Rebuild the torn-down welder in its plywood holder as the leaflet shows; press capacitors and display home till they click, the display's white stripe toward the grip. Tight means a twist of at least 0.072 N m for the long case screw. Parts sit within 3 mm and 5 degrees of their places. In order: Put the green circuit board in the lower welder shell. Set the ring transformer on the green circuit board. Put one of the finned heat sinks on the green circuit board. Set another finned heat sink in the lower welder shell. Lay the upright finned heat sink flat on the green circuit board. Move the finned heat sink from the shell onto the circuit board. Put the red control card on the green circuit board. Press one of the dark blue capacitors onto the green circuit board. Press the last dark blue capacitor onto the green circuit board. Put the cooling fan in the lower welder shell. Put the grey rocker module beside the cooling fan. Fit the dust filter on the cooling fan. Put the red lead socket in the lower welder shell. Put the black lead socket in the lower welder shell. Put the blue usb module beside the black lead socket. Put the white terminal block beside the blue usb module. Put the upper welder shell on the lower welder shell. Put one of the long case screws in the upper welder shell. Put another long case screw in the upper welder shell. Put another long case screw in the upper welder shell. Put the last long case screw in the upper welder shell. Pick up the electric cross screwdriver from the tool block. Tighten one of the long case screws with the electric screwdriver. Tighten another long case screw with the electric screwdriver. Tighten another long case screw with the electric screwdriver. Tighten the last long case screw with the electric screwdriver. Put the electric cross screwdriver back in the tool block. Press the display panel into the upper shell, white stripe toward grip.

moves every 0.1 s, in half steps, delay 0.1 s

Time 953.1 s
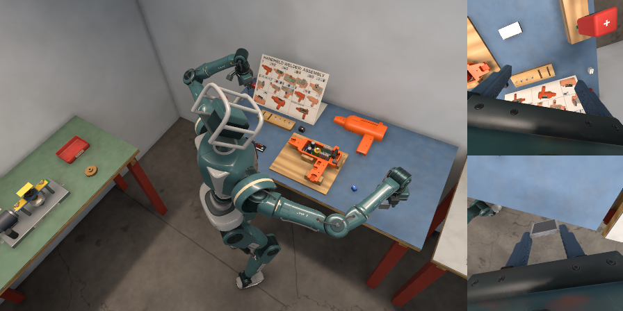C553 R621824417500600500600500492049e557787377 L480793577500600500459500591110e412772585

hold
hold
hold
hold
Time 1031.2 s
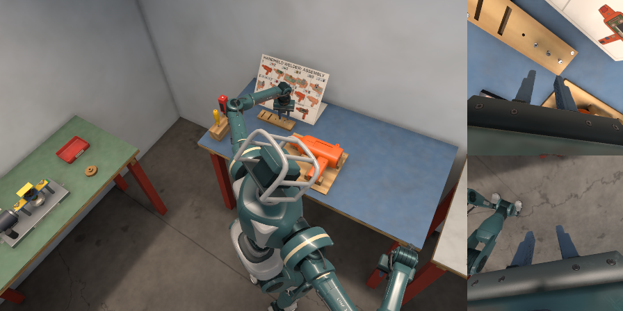C553 R603829343499600501585501448038e562778280 L527845569499600500597501477033e465778529

L481520547500430500500
L486524538503436499500
L488526523502448501500
L495522511500466500500
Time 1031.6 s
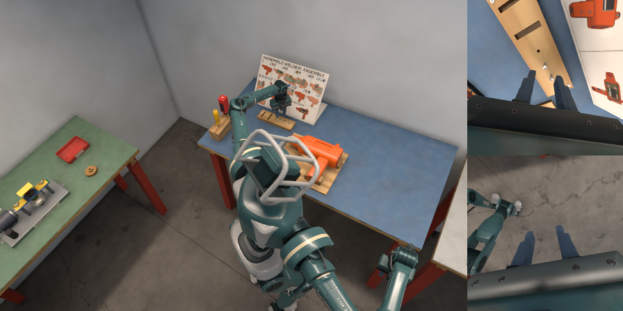C553 R603829343499600501585501448038e562778280 L523851580499600500594501533033e469778530

L501514503500482500500
hold
hold
hold
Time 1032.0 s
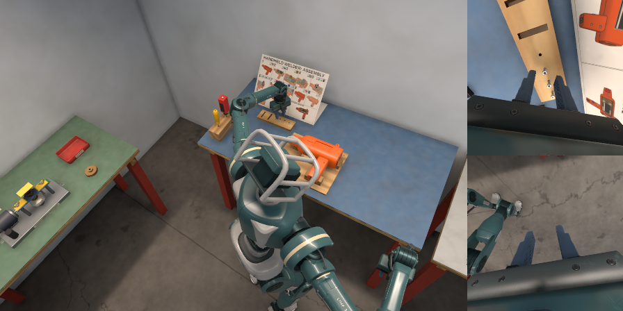C553 R603829343499600501585501448038e562778280 L523853580499600500590501544033e471779530

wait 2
L499506502
L496514503
L497516501
L500516500
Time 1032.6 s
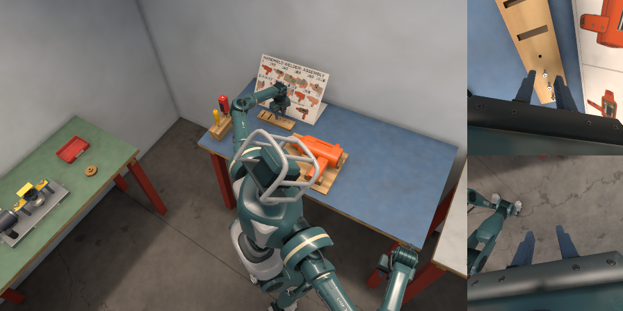C553 R603829343499600501585501448038e562778280 L523855581499600500590501544033e471779530

L500516500
L500516500
L500510500
L500504500
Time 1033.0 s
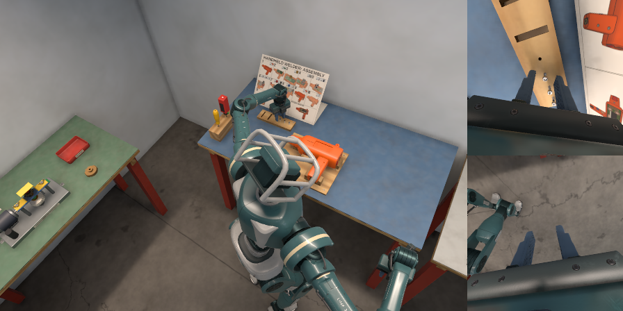C553 R603829343499600501585501448038e562778280 L523858581499600500590501544033e472780530

hold
L500500500500498500467
hold
hold
hold
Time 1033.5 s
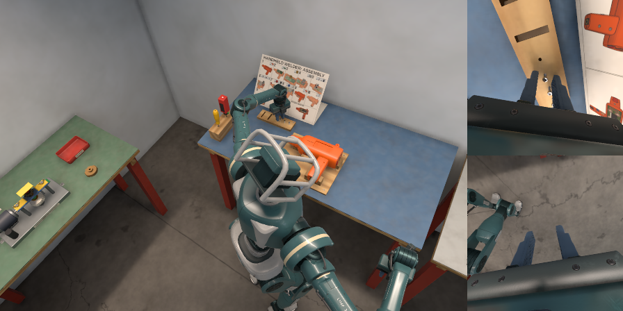C553 R603829343499600501585501448038e562778280 L523858581499600500590501544019e472780530

hold
hold
hold
hold
L500486500
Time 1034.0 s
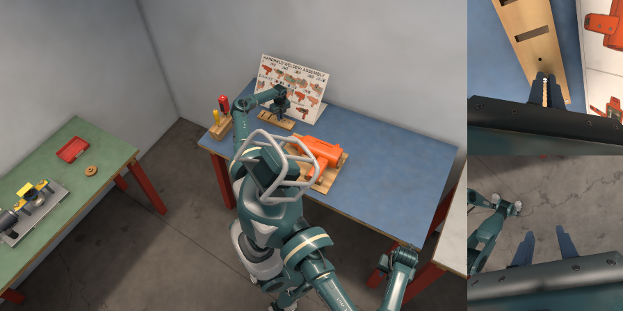C553 R603829343499600501585501448038e562778280 L523858581499600500590501544008e472780530

L500470500500502500500
L502442501500506500500
L504422496500512500500
L520416478500520500500
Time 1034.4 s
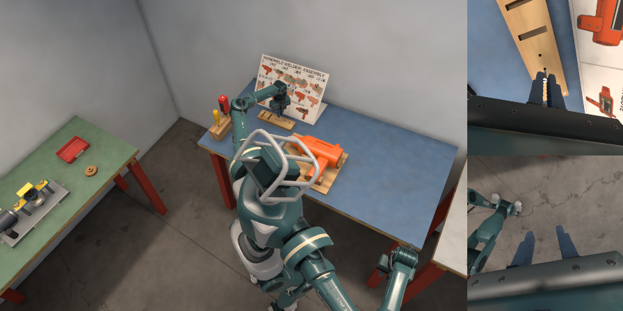C553 R603829343499600501585501448038e562778280 L523849581499600500591501542008e470779530

L538426463500526500500
L558446446500530500500
L570470434500530500500
L576482428500530500500e530484502
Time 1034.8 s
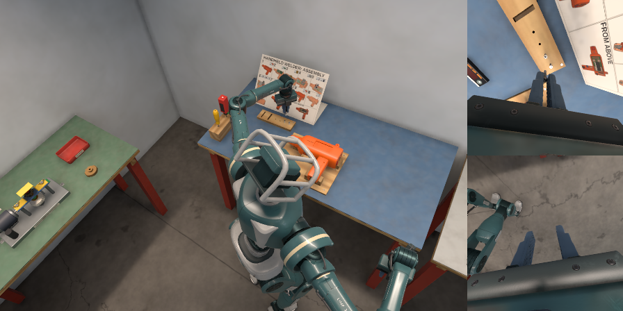C553 R603829343499600501585501448038e562778280 L530836573500600500597500526008e469775530

L576490428500530500500e539480502
L576492428498530499500
L576492428498528499500
L576492428500528500500
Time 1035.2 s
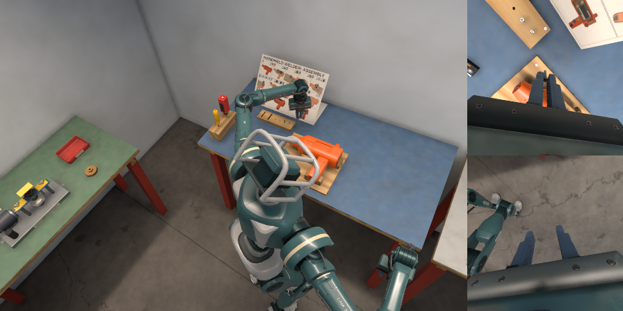C553 R603829343499600501585501448038e562778280 L549833556500600500600500501008e477772530

L576490428500530500500
L576490428500530500500
L576492428500530500500
L575492430498528499500
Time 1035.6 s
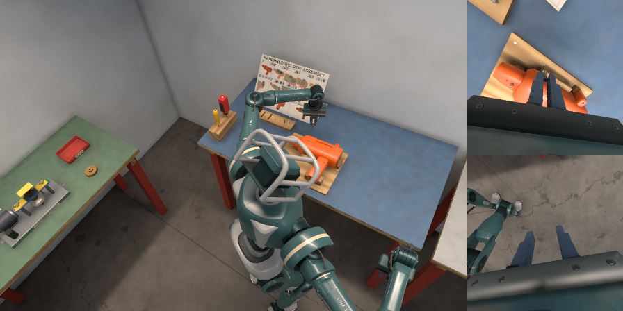C553 R603829343499600500585501448038e562778280 L565831540499600501598501479008e490769529

L575492430498528499500
L576492428500530500500e572488476
L576494428500530500500e575488470
L567498437500526500500
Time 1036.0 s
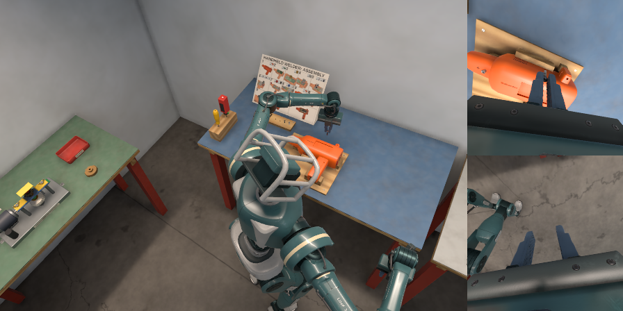C553 R603829343499600501585501448038e562778280 L582830525499600500591501458008e505768525

L554508449501522498500
L533516469499516497500
L514524489498510499500
L503516499
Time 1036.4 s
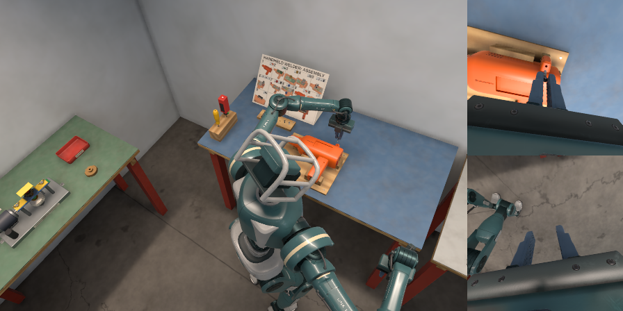C553 R603829343499600501585501448038e562778280 L591832516500600500584500445008e516768520

L500506500
hold
hold
hold
L500510500502500501500
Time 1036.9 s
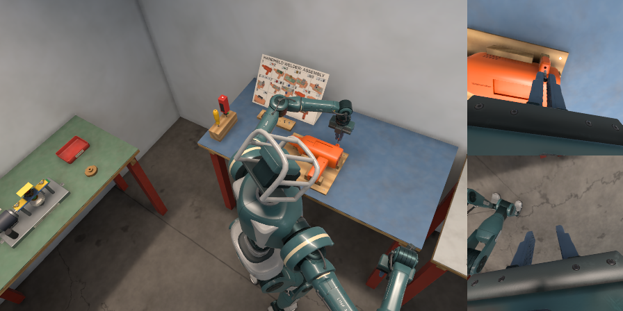C553 R603829343499600501585501448038e562778280 L592834516500600499583500444008e517769520

L499520497504500502500
L499522497
L500516500
L500512500
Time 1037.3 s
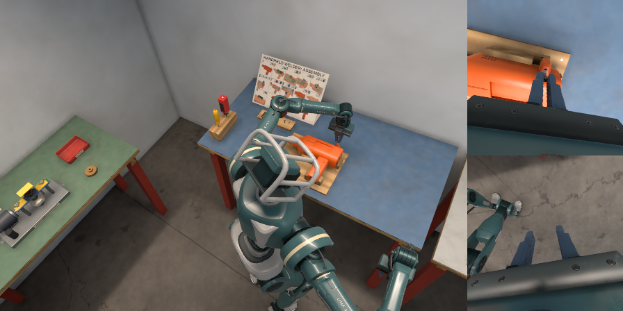C553 R603829343499600501585501448038e562778280 L592837515499600501583502444008e518770519

L500510500
L500506500
hold
hold
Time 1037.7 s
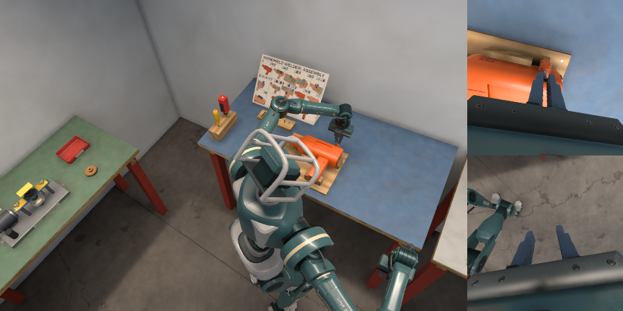C553 R603829343499600501585501448038e562778280 L592839515499600501583502444008e518771519

L501510498
L501520498
L500526500
L499524502
L500520500
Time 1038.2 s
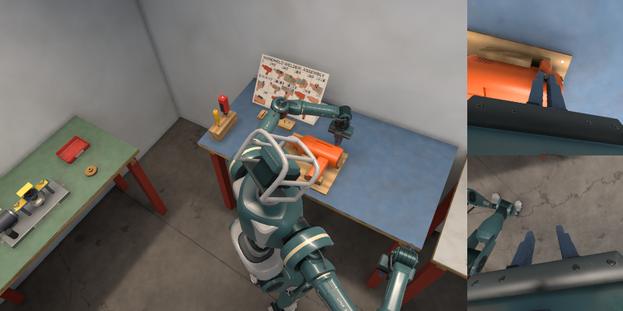C553 R603829343499600501585501448038e562778280 L592842515499600501583502444008e518773519

L500514500
hold
L500504500
hold
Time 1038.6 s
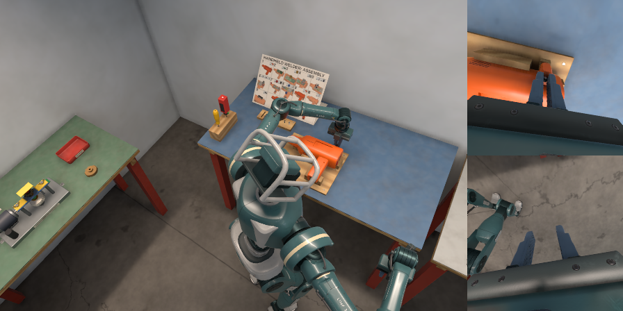C553 R603829343499600501585501448038e562778280 L591845515499600501583502444008e518774519

hold
L500504500500500500515
hold
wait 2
L501492498
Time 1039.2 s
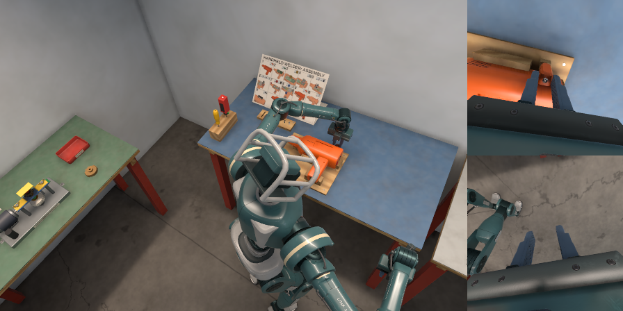C553 R603829343499600501585501448038e562778280 L591846515499600501583502444023e518774519

L500480500
L492468507500496500510
L478464522500490500500
L457472541500482500500
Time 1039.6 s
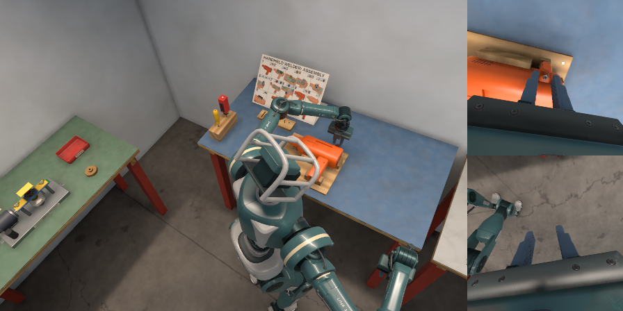C553 R603829343499600501585501448038e562778280 L591843515499600501583502445023e517772520

L439486559500474500500
L428500569500468500500
L426506573500466500500e429500525
L427508571500468500500e432498520
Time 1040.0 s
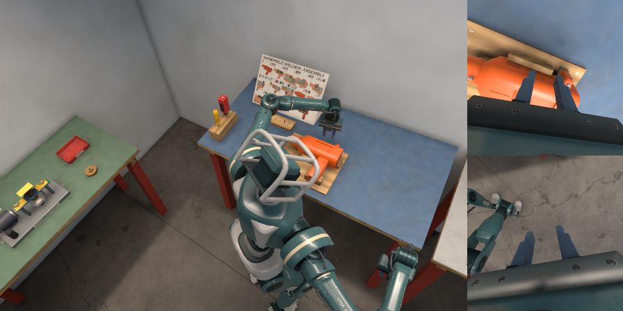C553 R603829343499600501585501448038e562778280 L581838525499600501591502458033e505771525

L424508572500468500500
L427506571500468500500
L426508573500466500500
L425508575500466500500
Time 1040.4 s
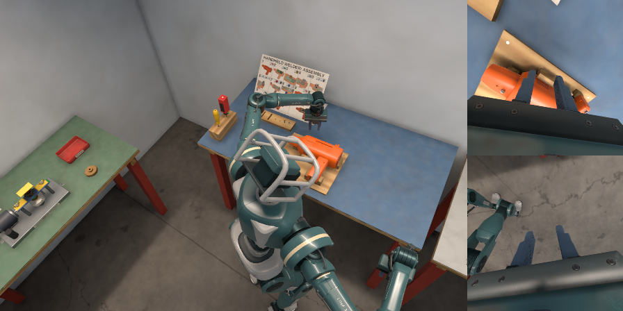C553 R603829343499600501585501448038e562778280 L563840543499600501599501484033e490772529

L427508571500468500500
L427506571500468500500
L426508573500466500500
L426510573500466500500
